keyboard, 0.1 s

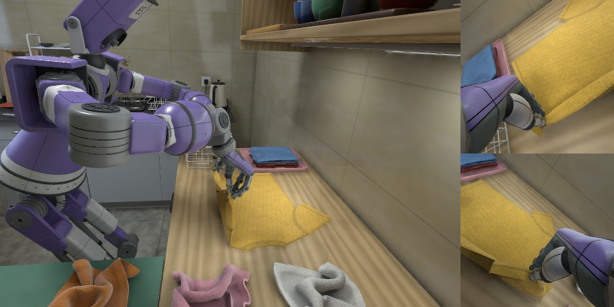R 22 400 679, -20 98 -4, 96 20 19, 0, tips 15 40 126, 22 52 126, 4 50 126, -12 47 122. L -35 471 976, -29 95 -6, -94 -30 -18, 0, tips 16 -40 125, 21 -54 126, 6 -50 125, -12 -47 122. Base. Camera 528, 1 38 92, 100 -4 0

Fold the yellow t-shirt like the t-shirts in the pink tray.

-
